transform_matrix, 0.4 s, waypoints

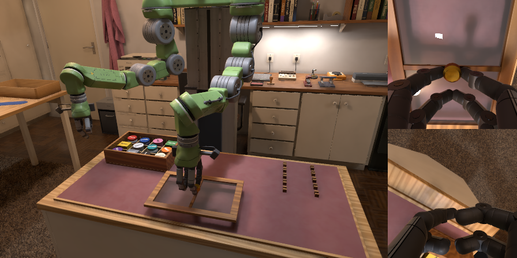R 444 -399 922, 0 0 -100, -83 -56 0, 0, tips 0 0 147, 18 11 108, -18 11 108, -18 -11 108. L 623 112 884, 0 0 -100, 100 2 0, 18, tips 18 16 146, 18 -18 146, -18 -4 147, -18 6 146. Base. Camera 1261 340 1374, -87 -29 -40, -30 95 -3
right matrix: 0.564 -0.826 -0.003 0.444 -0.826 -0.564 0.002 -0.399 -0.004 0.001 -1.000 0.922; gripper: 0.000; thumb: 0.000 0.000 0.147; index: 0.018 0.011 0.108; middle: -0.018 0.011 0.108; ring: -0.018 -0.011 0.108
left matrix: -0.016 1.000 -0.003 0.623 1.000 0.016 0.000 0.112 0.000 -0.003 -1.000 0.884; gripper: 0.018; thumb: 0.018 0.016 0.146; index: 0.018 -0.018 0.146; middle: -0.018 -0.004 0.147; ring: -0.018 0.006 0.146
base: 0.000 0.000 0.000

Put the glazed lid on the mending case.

right matrix: 0.571 -0.821 0.000 0.444 -0.821 -0.571 0.001 -0.399 -0.001 0.000 -1.000 0.922; thumb: 0.000 0.000 0.146; ring: -0.018 -0.011 0.109
left matrix: -0.017 1.000 -0.002 0.581 1.000 0.017 0.002 0.056 0.002 -0.002 -1.000 0.941; gripper: 0.003; thumb: 0.018 -0.011 0.131; index: 0.018 0.020 0.123; middle: -0.018 0.033 0.118; ring: -0.018 -0.032 0.118
base: 0.000 0.000 -0.001
